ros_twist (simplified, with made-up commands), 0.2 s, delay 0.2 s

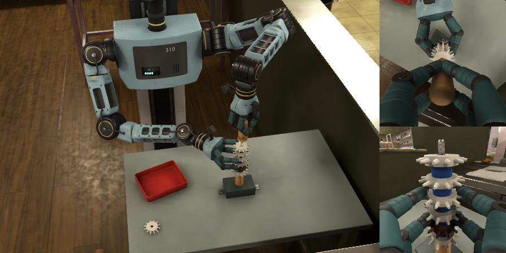R 506 211 153, 71 70 0, 70 -71 0, 40, tips 19 -28 130, 19 28 130, -19 17 130, -19 -18 131. L 507 215 292, 0 0 -100, -56 83 0, 0, tips 19 5 131, 19 -6 131, -19 -6 131, -19 6 130. Base. Camera 1501 -85 1200, -75 10 -66, 16 99 -3

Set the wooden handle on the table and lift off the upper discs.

right_twist: {linear: {x: -0.001, y: 0.005, z: 0.040}, angular: {x: 0.00, y: 0.00, z: 0.00}}
right_gripper: {position: 0.025}
right_thumb: {thumb_x: 0.000, thumb_y: 0.000, thumb_z: 0.000}
right_index: {index_x: 0.000, index_y: 0.000, index_z: 0.000}
right_middle: {middle_x: 0.000, middle_y: 0.000, middle_z: 0.000}
right_ring: {ring_x: 0.000, ring_y: 0.000, ring_z: 0.000}
left_twist: {linear: {x: -0.070, y: 0.165, z: -0.063}, angular: {x: -0.01, y: 0.00, z: -1.28}}
left_gripper: {position: 0.001}
left_thumb: {thumb_x: 0.000, thumb_y: 0.000, thumb_z: 0.000}
left_index: {index_x: 0.000, index_y: 0.000, index_z: 0.000}
left_middle: {middle_x: 0.000, middle_y: 0.000, middle_z: 0.000}
left_ring: {ring_x: 0.000, ring_y: 0.000, ring_z: 0.000}
cmd_vel: {linear: {x: 0.000, y: 0.000}, angular: {z: 0.00}}
